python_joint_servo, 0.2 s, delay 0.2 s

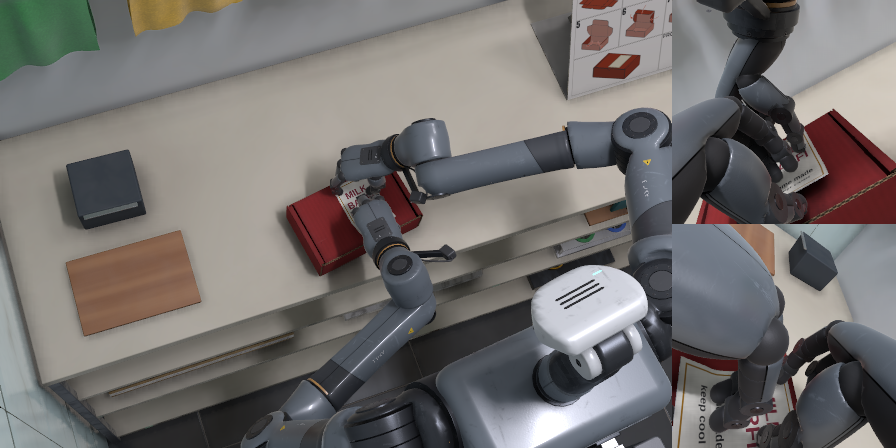R joints 64 46 -89 100 58 -30 20, 551 8 81, 0 1 -100, 50 87 1, 25, tips 18 19 124, 26 76 125, 6 44 75, -13 40 67. L joints 14 31 -65 112 -28 -69 87, 476 1 90, 31 -14 -94, -95 -6 -30, 20, tips 17 -26 124, 25 -62 124, 6 -63 124, -13 -40 66. Torso joints 780. Base. Camera -21 435 1779, 29 -20 -94, -42 -91 6
right.servo_j([1.121, 0.798, -1.556, 1.742, 1.014, -0.524, 0.354])
right.gripper.move(0.025)
right.move_thumb(0.018, 0.019, 0.124)
right.move_index(0.026, 0.076, 0.125)
right.move_middle(0.006, 0.044, 0.075)
right.move_ring(-0.013, 0.040, 0.067)
left.servo_j([0.245, 0.538, -1.136, 1.960, -0.486, -1.200, 1.513])
left.gripper.move(0.020)
left.move_thumb(0.017, -0.026, 0.124)
left.move_index(0.025, -0.062, 0.124)
left.move_middle(0.006, -0.063, 0.124)
left.move_ring(-0.013, -0.040, 0.066)
torso.move(0.780)
base.move(0.000, 0.000, 0.000)

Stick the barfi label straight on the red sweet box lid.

right.servo_j([1.114, 0.779, -1.567, 1.711, 1.017, -0.521, 0.344])
right.gripper.move(0.030)
right.move_thumb(0.016, 0.018, 0.123)
right.move_index(0.027, 0.085, 0.126)
left.servo_j([0.216, 0.564, -1.165, 2.015, -0.519, -1.232, 1.529])
left.gripper.move(0.015)
left.move_thumb(0.017, -0.030, 0.123)
left.move_middle(0.006, -0.062, 0.124)
